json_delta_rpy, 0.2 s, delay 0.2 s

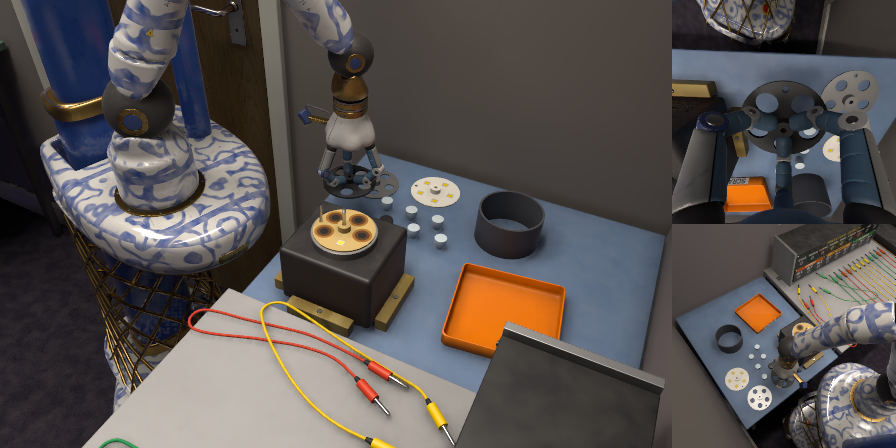R 247 288 844, 0 -1 -100, 12 99 -1, 17, tips 0 -17 132, 14 7 132, -14 8 132. Base. Camera 921 -311 1516, -58 49 -65, 65 76 -1

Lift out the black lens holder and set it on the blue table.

{"arm": {"position": {"x": 0.5, "y": 0.3, "z": -25.6}, "grip": 0.01}}
